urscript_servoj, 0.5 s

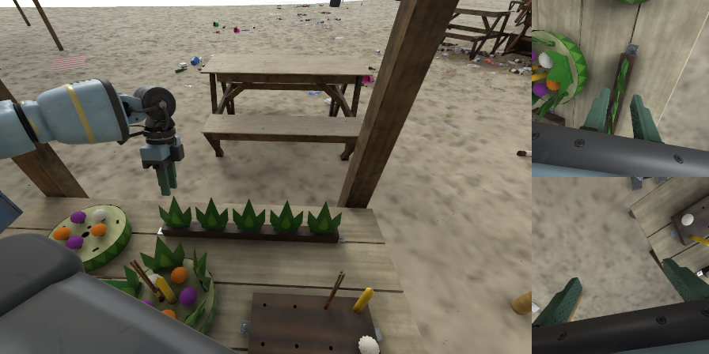R joints 9 118 31 129 -57 86 -132, 325 -327 336, 0 0 -100, 0 100 0, 110. L joints 114 64 -102 88 -76 95 133, 447 422 154, -28 -9 -96, 90 32 -30, 29. Torso joints 465. Base. Head 23 42. Camera 153 32 570, 68 29 -67, 39 -92 0
servoj([0.1487, 2.0654, 0.5368, 2.2430, -0.9957, 1.5027, -2.3099]) # right
rq_move(0) # right
servoj([1.9822, 1.1187, -1.7742, 1.5439, -1.3308, 1.6633, 2.3296]) # left
rq_move(187) # left
set_torso([0.465])
set_base([0.000, 0.000, 0.0000])
set_head([0.3957, 0.7344])

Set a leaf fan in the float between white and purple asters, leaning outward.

servoj([1.9660, 1.1125, -1.7749, 1.5437, -1.3331, 1.6426, 2.3408]) # left
set_base([0.000, 0.000, -0.0001])
